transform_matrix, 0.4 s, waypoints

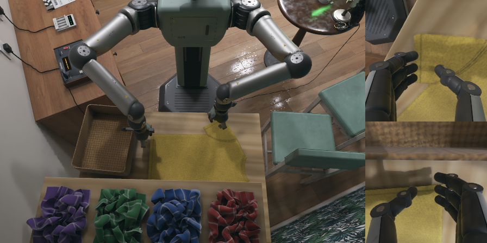R 544 -236 797, 0 0 -100, -100 0 0, 28, tips 0 -24 144, 23 22 147, 0 22 147, -23 22 147. L 449 131 791, -1 0 -100, 85 52 -1, 28, tips 0 24 145, 23 -22 146, 0 -22 146, -23 -22 146. Base. Camera 942 -10 2008, -38 -3 -93, -2 100 -3
right matrix: 0.000 -1.000 -0.002 0.544 -1.000 0.000 0.000 -0.236 0.000 0.002 -1.000 0.797; gripper: 0.028; thumb: 0.000 -0.024 0.144; index: 0.023 0.022 0.147; middle: 0.000 0.022 0.147; ring: -0.023 0.022 0.147
left matrix: -0.522 0.853 -0.009 0.449 0.853 0.522 0.002 0.131 0.006 -0.007 -1.000 0.791; gripper: 0.028; thumb: 0.000 0.024 0.145; index: 0.023 -0.022 0.146; middle: 0.000 -0.022 0.146; ring: -0.023 -0.022 0.146
base: 0.000 0.000 0.000

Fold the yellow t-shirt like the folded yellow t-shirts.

right matrix: 0.000 -1.000 -0.018 0.537 -1.000 0.000 0.003 -0.211 -0.003 0.018 -1.000 0.794; thumb: 0.000 -0.025 0.145
left matrix: -0.541 0.841 -0.023 0.450 0.841 0.541 -0.003 0.132 0.010 -0.021 -1.000 0.787; thumb: 0.000 0.024 0.144; index: 0.023 -0.022 0.147; middle: 0.000 -0.022 0.147; ring: -0.023 -0.022 0.147
